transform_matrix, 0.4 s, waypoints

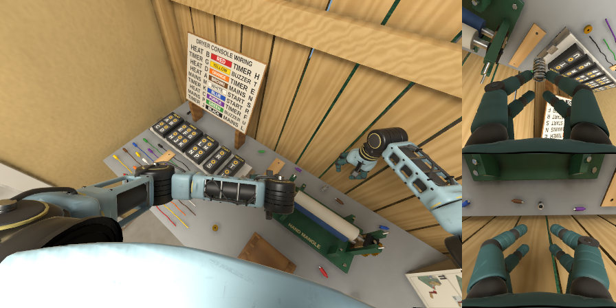R 550 -356 1002, 10 -6 -99, 43 90 -1, 34, tips 19 -25 132, 19 25 131, -19 25 131, -19 -25 131. L 394 -31 1049, 52 11 -85, -20 98 1, 18, tips 19 17 130, 19 -17 131, -19 -14 130, -19 14 130. Base. Camera 121 16 1617, 53 13 -84, 24 -97 0
right matrix: -0.896 0.433 0.097 0.550 0.429 0.901 -0.058 -0.356 -0.113 -0.010 -0.994 1.002; gripper: 0.034; thumb: 0.019 -0.025 0.132; index: 0.019 0.025 0.131; middle: -0.019 0.025 0.131; ring: -0.019 -0.025 0.131
left matrix: -0.832 -0.202 0.517 0.394 -0.167 0.979 0.114 -0.031 -0.529 0.009 -0.849 1.049; gripper: 0.018; thumb: 0.019 0.017 0.130; index: 0.019 -0.017 0.131; middle: -0.019 -0.014 0.130; ring: -0.019 0.014 0.130
base: 0.000 0.000 0.000

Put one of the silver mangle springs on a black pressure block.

right matrix: -0.888 0.431 0.159 0.553 0.425 0.902 -0.071 -0.355 -0.174 0.004 -0.985 0.897; index: 0.019 0.025 0.132; middle: -0.019 0.024 0.131; ring: -0.019 -0.025 0.132
left matrix: -0.805 0.309 0.507 0.456 0.260 0.951 -0.166 -0.139 -0.534 -0.002 -0.846 1.077; gripper: 0.003; thumb: 0.019 0.015 0.130; index: 0.019 -0.013 0.130
